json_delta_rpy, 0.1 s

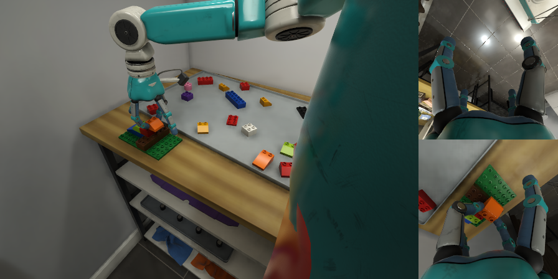R 474 -360 74, 0 1 -100, 5 100 1, 25, tips 0 -19 122, 75 0 122, 0 20 122, -82 0 119. L 99 518 185, 0 0 -100, 0 -100 0, 126, tips 0 73 123, 73 0 123, 0 -73 123, -73 0 123. Base. Head -58 40. Camera 121 -72 374, 41 -65 -64, -85 -53 0

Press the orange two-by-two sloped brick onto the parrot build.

{"right": {"grip": 0.08}}
